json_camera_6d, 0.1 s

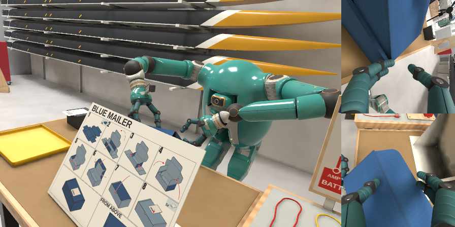R -80 44 827, 28 92 -26, -66 -1 -75, 78, tips 0 -48 145, 12 48 147, -12 47 147. L 63 98 964, -79 43 44, -26 -88 39, 34, tips 0 30 145, 12 -15 142, -12 -28 146. Base. Camera 465, 10 -95 -29
{"right": {"position": [-0.080, 0.044, 0.827], "rotation": [0.693, -0.382, -0.612, -0.665, -0.009, -0.747], "gripper": 0.078, "thumb": [0.000, -0.048, 0.145], "index": [0.012, 0.048, 0.147], "middle": [-0.012, 0.047, 0.147]}, "left": {"position": [0.063, 0.098, 0.964], "rotation": [-0.556, -0.193, -0.809, -0.264, -0.882, 0.391], "gripper": 0.034, "thumb": [0.000, 0.030, 0.145], "index": [0.012, -0.015, 0.142], "middle": [-0.012, -0.028, 0.146]}, "base": [0.000, 0.000, 0.000]}

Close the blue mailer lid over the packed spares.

{"right": {"position": [-0.081, 0.045, 0.826], "rotation": [0.692, -0.383, -0.612, -0.665, -0.008, -0.746], "gripper": 0.079, "thumb": [0.000, -0.049, 0.145], "index": [0.012, 0.048, 0.147], "middle": [-0.012, 0.047, 0.147]}, "left": {"position": [0.035, 0.112, 0.979], "rotation": [-0.558, -0.179, -0.810, -0.274, -0.881, 0.384], "gripper": 0.043, "thumb": [0.000, 0.030, 0.145], "index": [0.012, -0.033, 0.148], "middle": [-0.012, -0.029, 0.146]}, "base": [0.000, 0.000, 0.000]}
